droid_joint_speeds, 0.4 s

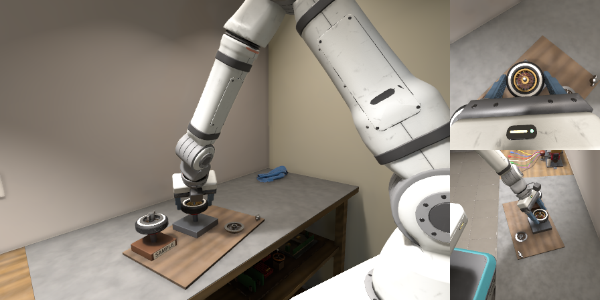R joints -32 26 124 -84 26 -57, 552 195 82, 58 -15 -80, -25 -97 0, 78. Torso joints 355. Camera -98 412 362, 88 -44 -18, -45 -89 -4

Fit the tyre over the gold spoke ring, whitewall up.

[0.00, 0.03, 0.00, -0.06, 0.00, 0.07, 0.38, -0.001]
